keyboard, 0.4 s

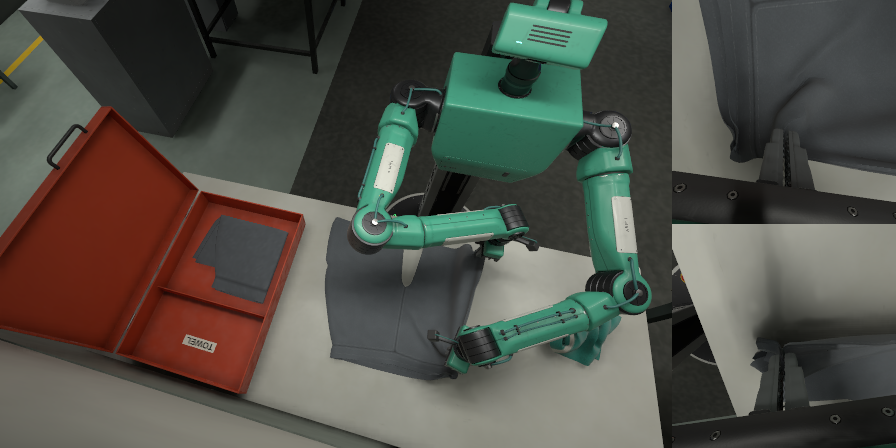R 412 1011 400, -2 100 0, -26 -1 -97, 3. L 286 1050 113, -5 100 4, 49 -1 87, 3. Base. Camera 1944, -3 89 45, 100 4 0

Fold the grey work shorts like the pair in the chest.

R> a34 r24 w8 k2 l8 x3 L> a21 r17 w6 k5 q2 l9 x3
